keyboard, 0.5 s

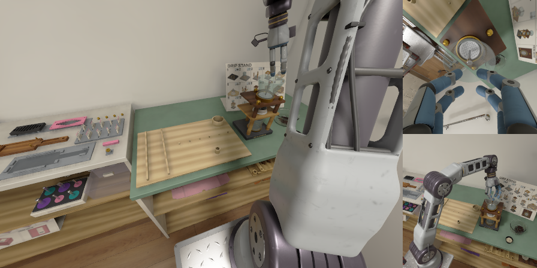R 314 181 582, 31 94 -14, 38 2 93, 25, tips 19 -21 146, 18 20 146, -18 19 146, -18 -20 146. Head -18 43. Camera 1313, 0 68 74, 100 0 0

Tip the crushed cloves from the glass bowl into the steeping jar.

> d1 r11 i1 j1 z4 thumb 0 -3 -1 index 0 4 0 middle 0 5 0 ring 0 -4 0
